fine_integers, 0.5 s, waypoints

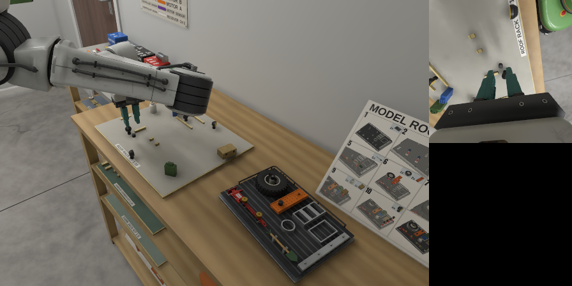R 651 160 82, 0 0 -100, -98 18 0, 26. Base. Camera 270 -661 649, 55 58 -60, 74 -67 3
65143,16004,8243,-20072,24138,-6,2596,0,0,0

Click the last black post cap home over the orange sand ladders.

65198,15948,2898,-20071,24147,-7,2596,1,-8,-2
